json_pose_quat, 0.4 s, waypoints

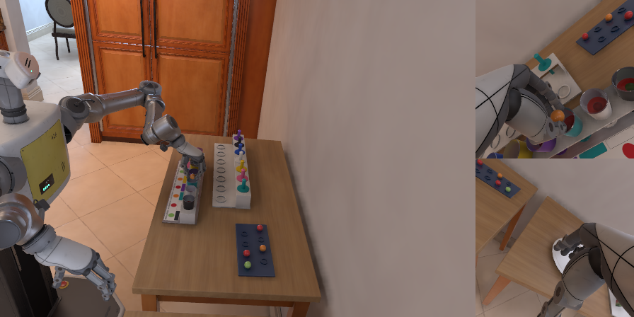R 407 -388 226, 0 0 -100, 100 0 0, 104, tips 9 -10 133, 25 112 135, 7 113 135, -11 113 131. L 550 248 118, 0 0 -100, -100 -7 0, 15, tips 16 -34 134, 25 -65 135, 6 -64 135, -11 -46 61. Base. Camera 728 -885 908, 0 86 -52, 99 6 10
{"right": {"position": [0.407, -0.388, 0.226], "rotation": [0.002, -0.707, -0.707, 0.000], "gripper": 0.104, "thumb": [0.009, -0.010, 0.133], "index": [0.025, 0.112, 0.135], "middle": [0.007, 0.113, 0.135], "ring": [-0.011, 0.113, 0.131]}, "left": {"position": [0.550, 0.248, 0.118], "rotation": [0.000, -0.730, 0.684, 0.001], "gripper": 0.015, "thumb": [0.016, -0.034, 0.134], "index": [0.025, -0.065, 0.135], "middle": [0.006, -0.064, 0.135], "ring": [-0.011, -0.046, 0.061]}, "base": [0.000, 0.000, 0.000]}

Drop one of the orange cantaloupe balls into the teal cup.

{"left": {"position": [0.550, 0.249, 0.117], "rotation": [0.001, -0.730, 0.684, 0.001], "gripper": 0.016, "thumb": [0.016, -0.033, 0.134], "index": [0.025, -0.066, 0.135], "middle": [0.007, -0.065, 0.135]}}
